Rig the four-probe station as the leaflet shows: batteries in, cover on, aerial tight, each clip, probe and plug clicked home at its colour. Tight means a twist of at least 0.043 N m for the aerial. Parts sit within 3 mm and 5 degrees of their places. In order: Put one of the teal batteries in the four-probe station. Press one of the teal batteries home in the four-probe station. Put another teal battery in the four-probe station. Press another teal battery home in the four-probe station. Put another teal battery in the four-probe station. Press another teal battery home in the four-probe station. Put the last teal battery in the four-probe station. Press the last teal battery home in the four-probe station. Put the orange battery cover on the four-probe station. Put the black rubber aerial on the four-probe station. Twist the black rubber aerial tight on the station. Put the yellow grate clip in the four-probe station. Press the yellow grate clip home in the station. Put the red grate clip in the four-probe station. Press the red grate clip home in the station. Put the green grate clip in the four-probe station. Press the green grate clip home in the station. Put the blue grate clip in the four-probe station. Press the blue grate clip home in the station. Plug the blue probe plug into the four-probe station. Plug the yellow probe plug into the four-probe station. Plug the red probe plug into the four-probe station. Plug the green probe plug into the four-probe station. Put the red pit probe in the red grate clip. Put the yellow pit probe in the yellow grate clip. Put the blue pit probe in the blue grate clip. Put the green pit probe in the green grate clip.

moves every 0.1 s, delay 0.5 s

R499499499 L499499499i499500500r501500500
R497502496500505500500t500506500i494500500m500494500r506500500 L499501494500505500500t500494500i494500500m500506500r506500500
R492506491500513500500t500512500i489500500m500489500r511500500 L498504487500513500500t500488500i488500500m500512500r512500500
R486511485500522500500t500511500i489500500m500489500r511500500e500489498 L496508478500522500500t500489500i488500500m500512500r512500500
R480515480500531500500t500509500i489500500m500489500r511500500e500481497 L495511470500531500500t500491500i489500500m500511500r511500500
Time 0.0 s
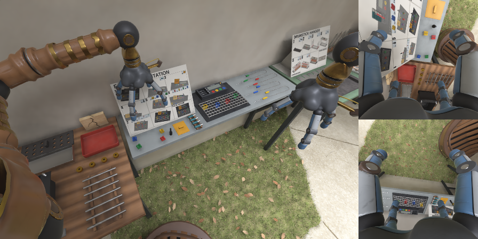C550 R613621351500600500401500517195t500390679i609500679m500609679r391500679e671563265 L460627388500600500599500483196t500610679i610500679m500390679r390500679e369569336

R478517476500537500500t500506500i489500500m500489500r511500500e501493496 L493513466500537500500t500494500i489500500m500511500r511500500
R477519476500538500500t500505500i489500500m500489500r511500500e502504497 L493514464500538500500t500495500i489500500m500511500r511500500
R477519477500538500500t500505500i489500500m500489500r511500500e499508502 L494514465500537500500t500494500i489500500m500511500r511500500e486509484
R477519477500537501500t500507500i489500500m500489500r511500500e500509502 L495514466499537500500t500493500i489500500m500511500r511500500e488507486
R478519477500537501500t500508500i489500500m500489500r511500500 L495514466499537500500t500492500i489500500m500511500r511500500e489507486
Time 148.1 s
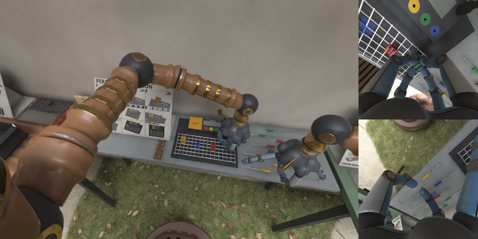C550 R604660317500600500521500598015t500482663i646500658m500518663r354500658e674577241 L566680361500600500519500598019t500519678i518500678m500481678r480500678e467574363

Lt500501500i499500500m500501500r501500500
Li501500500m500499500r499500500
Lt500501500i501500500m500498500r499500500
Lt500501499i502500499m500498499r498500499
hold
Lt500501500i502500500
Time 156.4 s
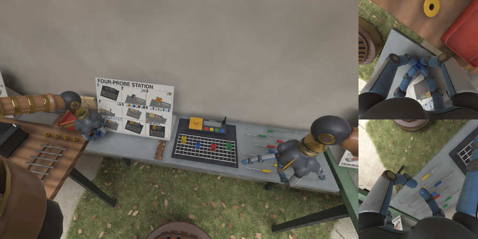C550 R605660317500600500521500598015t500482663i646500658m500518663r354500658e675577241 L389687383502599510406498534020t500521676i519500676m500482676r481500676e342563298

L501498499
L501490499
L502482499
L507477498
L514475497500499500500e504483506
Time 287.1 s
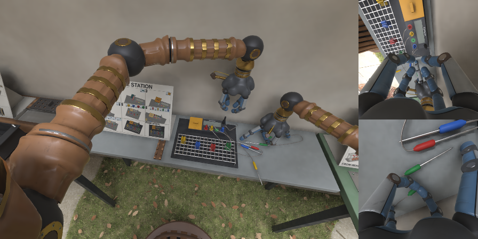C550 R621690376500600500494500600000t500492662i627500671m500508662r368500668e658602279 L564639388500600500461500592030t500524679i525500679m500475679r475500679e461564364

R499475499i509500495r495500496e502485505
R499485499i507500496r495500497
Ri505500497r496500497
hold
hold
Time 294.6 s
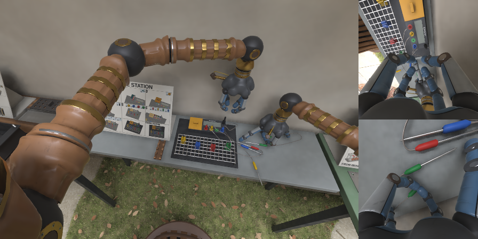C550 R621692377500600500490500600000t500492662i635500666m500508661r365500666e658603280 L564639388500600500461500592030t500524679i525500679m500475679r475500679e462564364

R499497499t500505496i494500504m499492494r508500505
R499494499t500506496m500491493
R499492499t500506495i495500504m500490492r506500504
R499489499i495500503m500489492r505500503
R499487499t500507495i494500504m500488491r504500502
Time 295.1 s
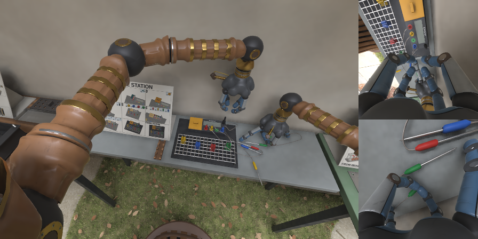C550 R621692377500600500490500600000t500492662i633500667m500508662r367500668e658603280 L564639388500600500461500592030t500524679i525500679m500475679r475500679e462564364

R498482499
R498474499t500508493i495500503m500487489r503500501e503487503
R499470500i496500502r504500502e503484505
R499472500t500509493i496500502m500485488r505500502e502487504
R499480499e501492503
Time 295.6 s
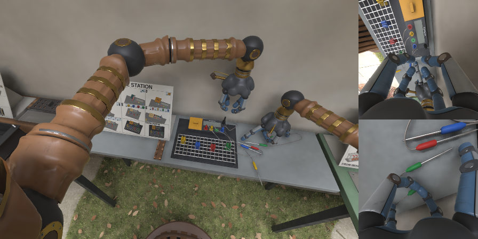C550 R621687376500600500490500600000t500493662i625500672m500508662r376500673e658601280 L564639388500600500461500592030t500524679i525500679m500475679r475500679e461564364

R499490499i496500501r504500502
hold
hold
hold
hold
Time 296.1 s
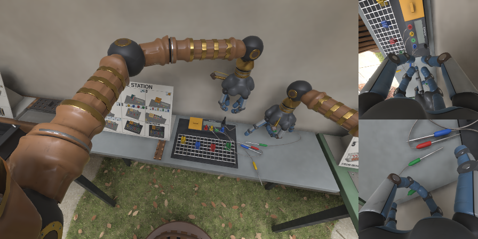C550 R621674376500600500490500600000t500493662i619500676m500508662r382500676e661595280 L564639388500600500461500592030t500524679i525500679m500475679r475500679e462564364

Rt500509492i496500501m500485487r504500501
R499499499i490500504
Ri490500504r504500501
Ri490500504r503500501
Ri491500503
hold
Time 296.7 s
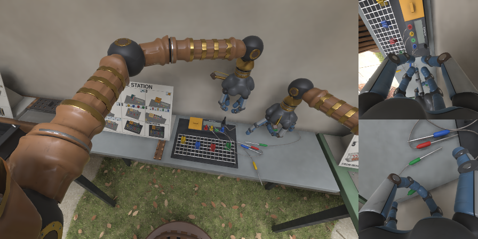C550 R621674377500600500490500600000t500493662i615500677m500508662r385500677e661594280 L564639388500600500461500592030t500524679i525500679m500475679r475500679e461564364

Ri495500501
hold
hold
R496497497501493497500
R492495494502486493500
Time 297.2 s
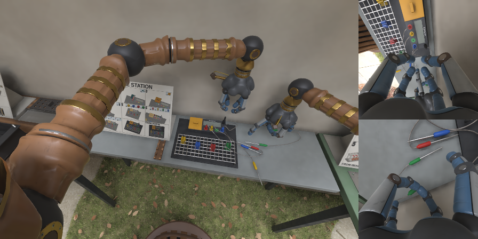C550 R621674377500600500490500600000t500493662i601500682m500508662r390500679e661594280 L564639388500600500461500592030t500524679i525500679m500475679r475500679e461564364

R488492490503478488500
R486488488505472484500e504478503
R485483487510471481500e506474499
R485478486514472479500e508473494
R485474485516473479500
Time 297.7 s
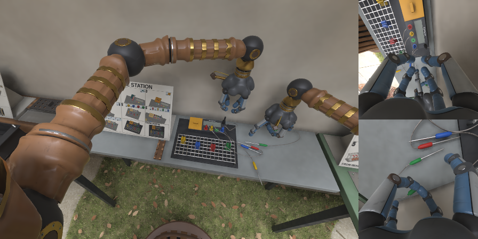C550 R620673375505600502480499598000t500493662i598500682m500508662r390500679e661593280 L564639388500600500461500592030t500524679i525500679m500475679r475500679e461564364

R486473485518474479500e507473491
R487477486520480480500e504476496
R487480487521486483500
R487483488521488485500 L501499499
R489486489522490486500 L508498498
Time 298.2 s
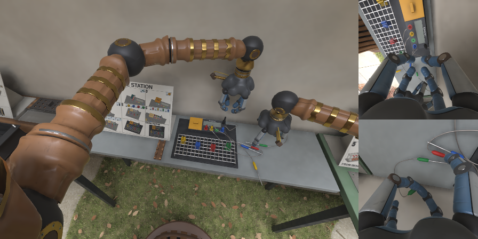C550 R614663370532589532432498574000t500493662i598500682m500508662r390500679e665579277 L564639388500600500461500592030t500524679i525500679m500475679r475500679e462564364

R490488489522491487500 L513497497
R489491488522492487500 L519496496
R487495488523494487500 L527494494
R486497488524495488500 L533493493e536497490
R487500488522496490500e490535508 L541492492e547495486
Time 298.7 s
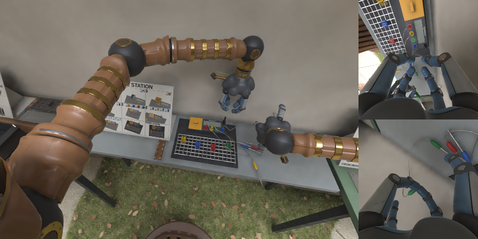C550 R608651365541555572413499550000t500493662i598500682m500507662r390500679e667575274 L566639388500600500461501592030t500524679i525500679m500475679r475500679e464564364

R489502489518497492500e492539497 L551490491e558497480
R493502493512499495500e495530494 L554490489e562499473
Re497514497 L551491489e560499469
R500501503e501507493 L539492489
R502500510i497500500e503510485 L524494487
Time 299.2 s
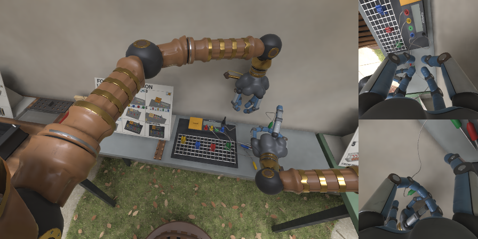C550 R601647359538512592408501538000t500493662i598500682m500507662r390500679e664589277 L582636385500600499461501592029t500524679i525500679m500475679r475500679e481563359

R505500516m500488490e504512480 L508496484502500499500
R507499520t500505495i497500500e504511479 L496498480
R507499520i497500500e503511480 L491499480
R507500517i497500500e502507487 L491500482
R505500512i497500500e501501496 L493503485
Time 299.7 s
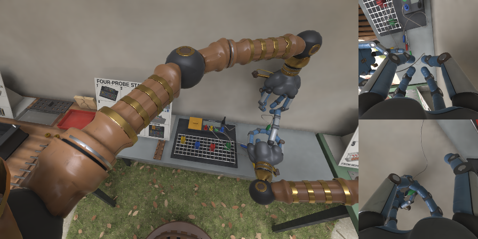C550 R599647360538501593407501538000t500493662i597500682m500507662r390500679e662599273 L606632380499600499461501592029t500524679i525500679m500475679r475500679e506561346

R503499507 L496507491
L498509495
R500499500 L498510498
L498509499
L498506499
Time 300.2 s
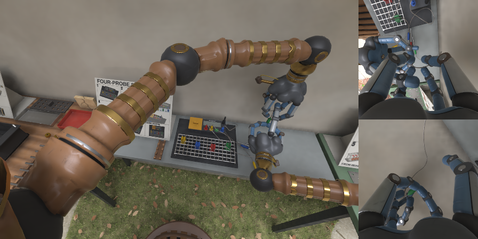C550 R604647370538501593407501538000t500492662i592500682m500507662r390500679e663604266 L604632371500600501461499592029t500524679i525500679m500475679r475500679e501561350

L498502499
hold
hold
hold
hold
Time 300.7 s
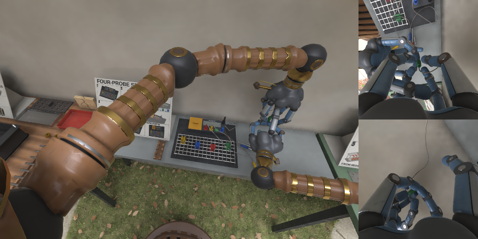C550 R604647370537501593407501537000t500492662i591500682m500507662r390500679e663603266 L604638370500600500461500592029t500524679i525500679m500475679r475500679e500564351

hold
L498498498
hold
hold
L500499501t500499500i498500500m500502500r502500500
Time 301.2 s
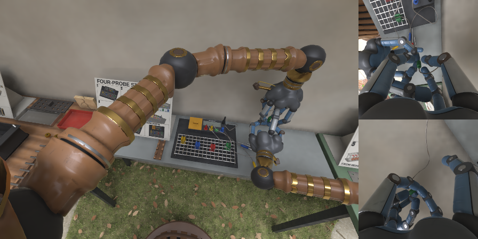C550 R604647370537501593407501537000t500492662i591500682m500507662r390500679e663603266 L604638370500600500461500592029t500524679i525500679m500475679r475500679e500564351

L501499502t500495500i495500500m500506500r506500500
Li494500500
Lt500495500i494500499m500507499r506500499
Lt500495500i494500499m500507499r506500499
Lt500495500i494500500m500506500r506500500
Lt500495500m500505500r505500500
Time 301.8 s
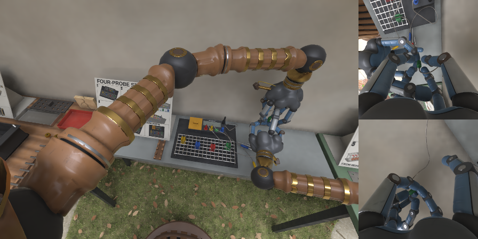C550 R604647370537501593407501537000t500492662i591500682m501507662r390500679e663603266 L604638370500600500461500592028t500524679i524500679m500476679r476500679e501564350

Lt500495500i495500500m500500499r505500500
Lt500499499i498500499m500504498r503500499
Lt500496497i492500495m500510495r508500495
Lt500492495i487500492m500516492r513501492
Lt500490494i484500490m500517490r516500490
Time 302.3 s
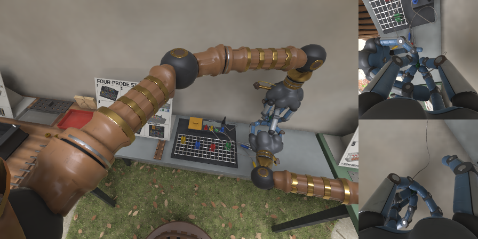C550 R604647370537501593407501537000t500492662i591500682m501507662r390500679e663603266 L604638370500600500461500592011t500515679i516500679m500485680r485500679e501564350

Rt500504497i498500500m500491493 Lt500488493i482500489m500519489r518500489
Rt500501499i499500500m500498498 Lt500484490i476500484m500525484r525500484
Rt500498500i501500500m500502500 Lt500483489i475500483m500526483r525500483
Rt500497500i501500500m500503500
Rt500496500m500504500
Rt500496500m500504500
Rt500492501i525500494m500508501r485500493
Ri530500491m500508501r477500489
